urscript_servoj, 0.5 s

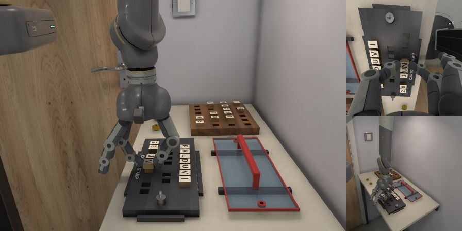R joints 5 46 -8 139 -47 -9 -129, 361 -75 55, 0 0 -100, -98 20 0, 18, tips 0 -21 175, 30 95 177, 0 20 177, -30 99 175. Torso joints 950. Camera 347 -590 354, 13 92 -36, 99 -16 -4
servoj([0.0936, 0.8072, -0.1403, 2.4268, -0.8147, -0.1506, -2.2433])
rq_move(225)
set_thumb([0.000, -0.021, 0.175])
set_index([0.030, 0.095, 0.177])
set_middle([0.000, 0.020, 0.177])
set_ring([-0.030, 0.099, 0.175])
set_torso([0.950])

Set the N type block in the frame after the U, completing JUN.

servoj([0.0761, 0.8310, -0.1553, 2.4180, -0.7981, -0.1727, -2.2401])
rq_move(250)
set_thumb([0.000, -0.010, 0.171])
set_index([0.030, 0.094, 0.177])
set_middle([0.000, 0.002, 0.170])
